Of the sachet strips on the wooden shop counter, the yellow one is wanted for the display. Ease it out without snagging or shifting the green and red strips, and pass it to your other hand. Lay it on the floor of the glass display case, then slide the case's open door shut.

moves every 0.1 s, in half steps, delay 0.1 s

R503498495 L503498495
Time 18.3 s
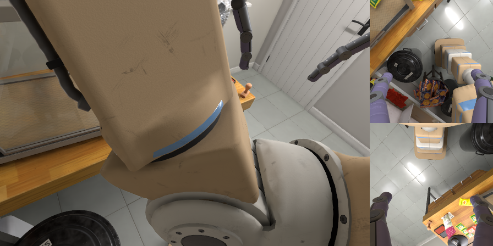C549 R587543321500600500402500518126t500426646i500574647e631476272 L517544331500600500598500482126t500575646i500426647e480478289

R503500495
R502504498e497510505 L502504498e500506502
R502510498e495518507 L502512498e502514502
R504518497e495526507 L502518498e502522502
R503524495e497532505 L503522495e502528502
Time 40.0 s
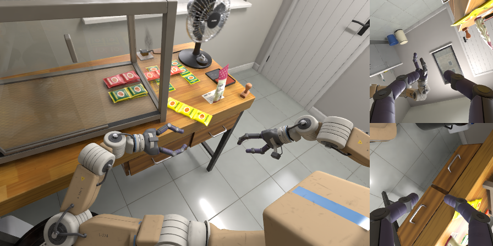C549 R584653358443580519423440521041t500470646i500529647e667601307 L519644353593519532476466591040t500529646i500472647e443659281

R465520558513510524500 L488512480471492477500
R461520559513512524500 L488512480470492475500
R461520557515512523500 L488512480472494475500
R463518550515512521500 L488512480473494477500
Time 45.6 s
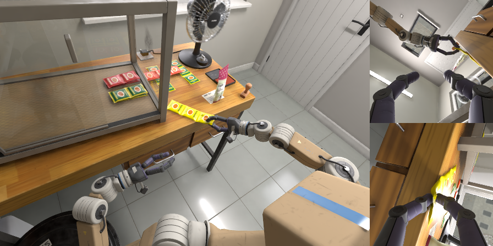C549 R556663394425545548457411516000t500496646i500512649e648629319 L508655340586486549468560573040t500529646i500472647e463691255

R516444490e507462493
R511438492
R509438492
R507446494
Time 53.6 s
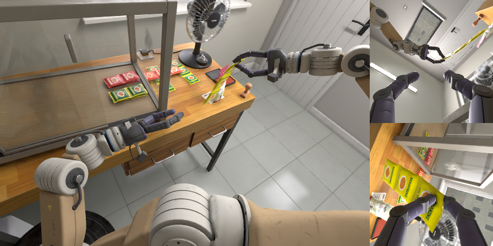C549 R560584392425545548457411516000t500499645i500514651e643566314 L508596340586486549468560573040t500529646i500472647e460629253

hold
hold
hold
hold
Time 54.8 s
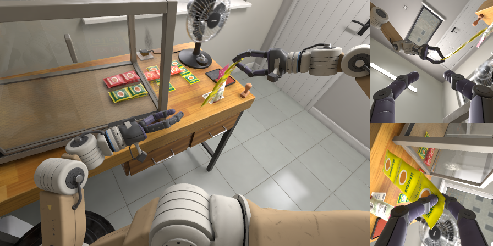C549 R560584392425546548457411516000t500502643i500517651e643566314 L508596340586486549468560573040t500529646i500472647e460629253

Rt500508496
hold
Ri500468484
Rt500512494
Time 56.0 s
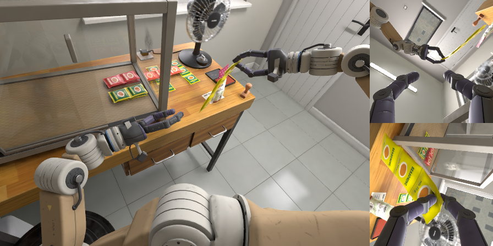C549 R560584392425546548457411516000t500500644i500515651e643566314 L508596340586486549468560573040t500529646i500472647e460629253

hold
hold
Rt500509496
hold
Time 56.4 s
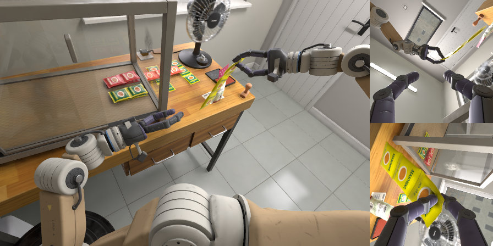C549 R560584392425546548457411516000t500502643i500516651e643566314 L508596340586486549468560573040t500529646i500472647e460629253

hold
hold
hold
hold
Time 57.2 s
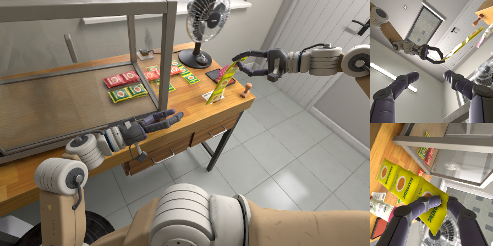C549 R560584392425545548457411516000t500507640i500519652e643566314 L508596340586486549468560573040t500529646i500472647e460629253

hold
hold
Ri500463482
hold
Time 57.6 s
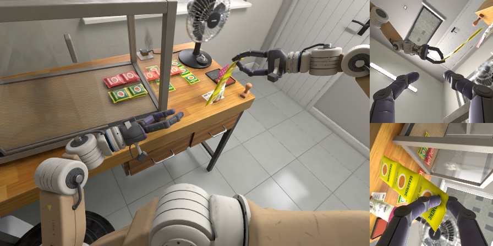C549 R560584392425546548457411516000t500507640i500519653e643566314 L508596340586486549468560573040t500529646i500472647e460629253

hold
Rt500511494
hold
Rt500518490i500472486
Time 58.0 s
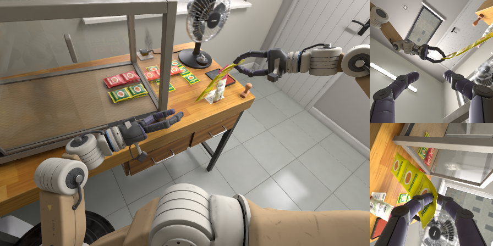C549 R560584392425546548457411516000t500493649i500508648e643566314 L508596340586486549468560573040t500529646i500472647e460629253

Ri500475487
hold
Ri500480490
hold
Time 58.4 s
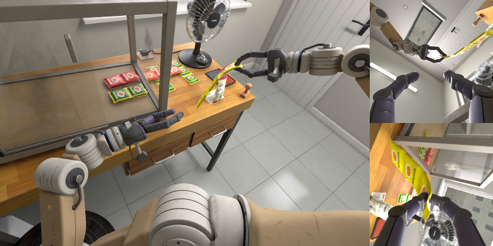C549 R560584392425546548457411516000t500488651i500502645e643566314 L508596340586486549468560573040t500529646i500472647e460629253

Rt500526487i500482492
hold
hold
hold
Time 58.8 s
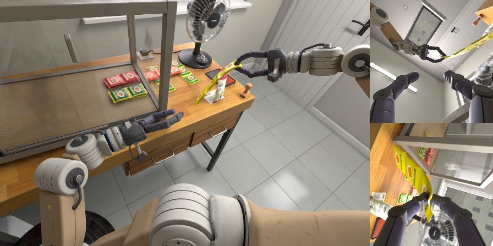C549 R560584392425545548457411516000t500491649i500506648e643566314 L508596340586486549468560573040t500529646i500472647e460629253

Rt500521490i500475487
Ri500473486
hold
hold
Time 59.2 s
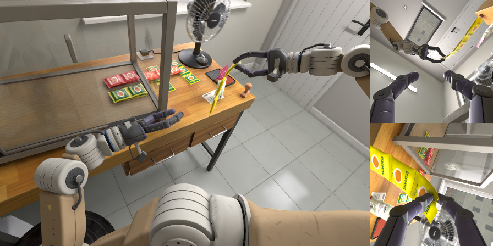C549 R560584392425545548457411516000t500496647i500512651e643566314 L508596340586486549468560573040t500529646i500472647e460629253

hold
Rt500513493
Ri500465482
hold
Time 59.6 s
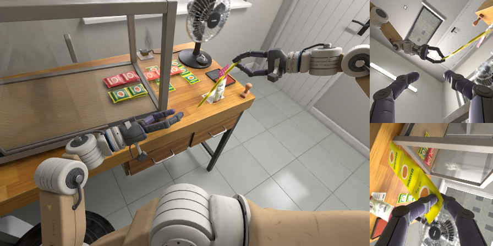C549 R560584392425545548457411516000t500501645i500513651e643566314 L508596340586486549468560573040t500529646i500472647e460629253

hold
hold
Ri500471485
hold
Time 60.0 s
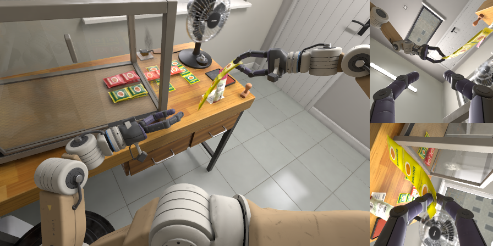C549 R560584392425546548457411516000t500495647i500510650e643566314 L508596340586486549468560573040t500529646i500472647e460629253

hold
hold
hold
hold
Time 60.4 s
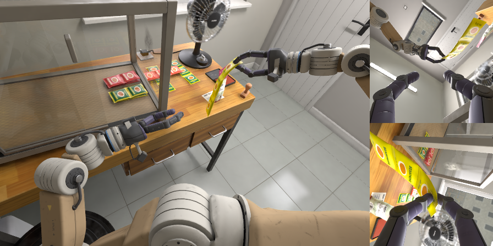C549 R560584392425545548457411516000t500495648i500510649e643566314 L508596340586486549468560573040t500529646i500472647e460629253

hold
hold
hold
hold
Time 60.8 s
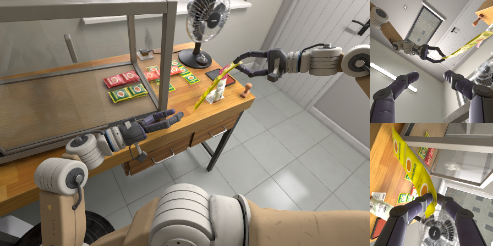C549 R560584392425545548457411516000t500495648i500510650e643566314 L508596340586486549468560573040t500529646i500472647e460629253

hold
hold
hold
hold
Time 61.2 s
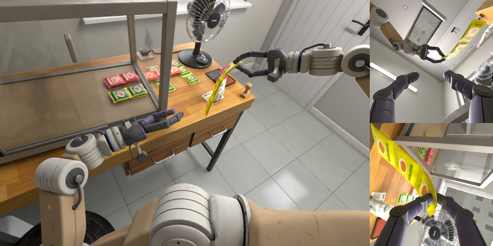C549 R560584392425545548457411516000t500496647i500511650e643566314 L508596340586486549468560573040t500529646i500472647e460629253

hold
hold
hold
hold
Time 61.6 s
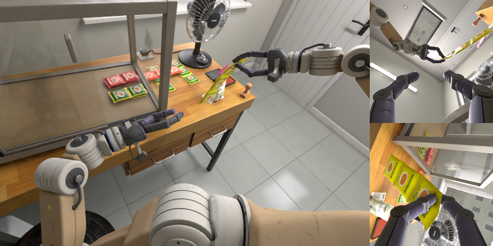C549 R560584392425545548457411516000t500501644i500515652e643566314 L508596340586486549468560573040t500529646i500472647e460629253

Rt500509496i500465482
hold
hold
hold
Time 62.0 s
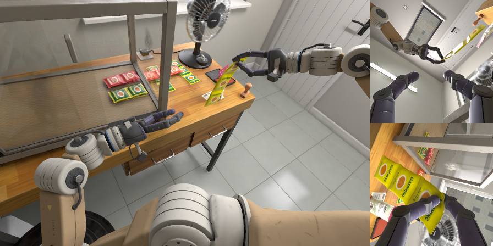C549 R560584392425545548457411516000t500506641i500518653e643566314 L508596340586486549468560573040t500529646i500472647e460629253

hold
Rt500503500
hold
Rt500510495
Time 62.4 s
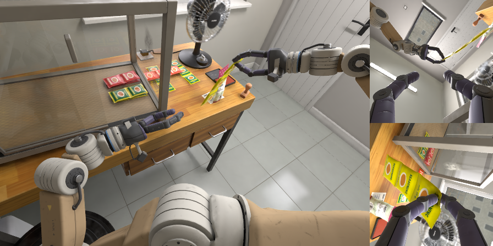C549 R560584392425545548457411516000t500500645i500516652e643566314 L508596340586486549468560573040t500529646i500472647e460629253

hold
Rt500514492
hold
hold
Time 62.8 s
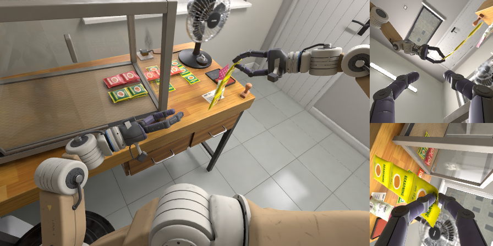C549 R560584392425545548457411516000t500499646i500514651e643566314 L508596340586486549468560573040t500529646i500472647e460629253

R501498494502498500500 L505496495
R498498492504496499500t500513493i500468484 L507494494500502498500
R498498490505496497500i500470485 L509490494502502498500
R496498489509494496500t500513494i500471486 L509490494
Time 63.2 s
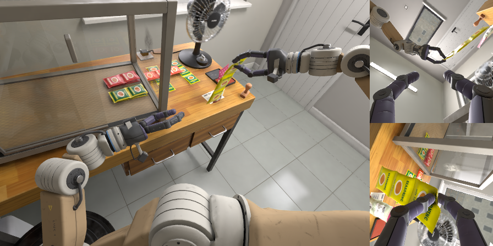C549 R559584391424545547456411514000t500498646i500513651e643566314 L509595339586485549469561573040t500529646i500472647e460629254

R491498487513490493500 L509490494502500500500
R489500484515486493500t500513494i500472487 L507492494
R486500482519484492500
R483500479523482491500
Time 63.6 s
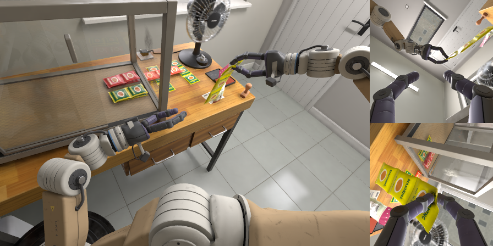C549 R557584389423545545451413502000t500496647i500512650e643566314 L510594339586485549469560574040t500529646i500472647e461630254

R481500477525480491500i500473487
R481500475525480491500
R478500474527478490500
R478500472525476493500
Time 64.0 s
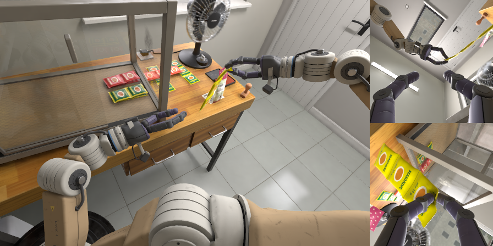C549 R552585385420542542446418479000t500496647i500513651e644568315 L510594339586485549469560574040t500529646i500472647e461630254

R477502470526476497500
R477502468524476499500
R477502466523474501500t500512494 L504496497
R474502462523474503500i500472487
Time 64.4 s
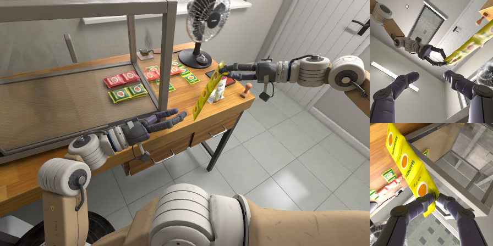C549 R547586379414538534450426456000t500497647i500514651e645570315 L510594339586485549469560574040t500529646i500472647e461630254

R473502461522474508500
R475502458520472510500
R477502456519472512500
R478504451517472515500
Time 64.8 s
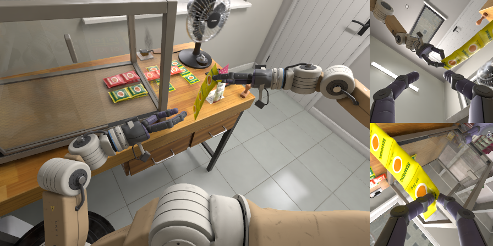C549 R540587371407529522464432436000t500497647i500514651e645575316 L510594339586485549469560574040t500529646i500472647e461630254

R477506450514472518500
R479504449512474518500
R481504449510474518500
R483504448508476519500
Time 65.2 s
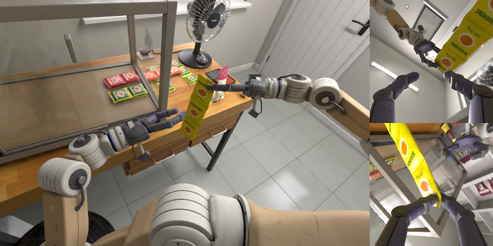C549 R535588361401516505486436425000t500503644i500517652e645582316 L510594339586485549469560574040t500529646i500472647e461630254

R484504454506478519500
R488502460506482517500t500506498
R492502469504486511500
R494502473502488510500
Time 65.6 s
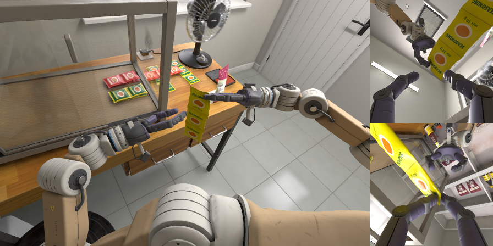C549 R531589352400503491505439421000t500502644i500517652e643588315 L510594339586485549469560574040t500529646i500472647e461630254

R496500478502492508500
R499498486501496504500
R502496491500498502500
R503498495
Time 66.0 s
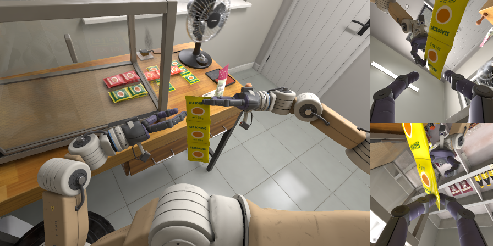C549 R530589349401499486512440421000t500498647i500514651e641590315 L510594339586485549469560574040t500529646i500472647e461630254

hold
Rt500513493
hold
hold
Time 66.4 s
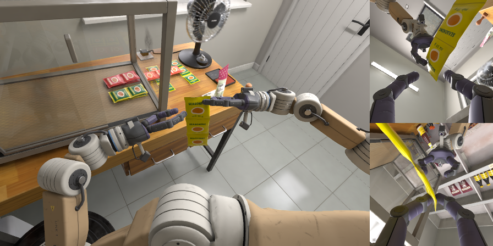C549 R530589349401499486512440421000t500496648i500512650e641591315 L510594339586484549469560574040t500529646i500472647e461630254

hold
hold
hold
hold
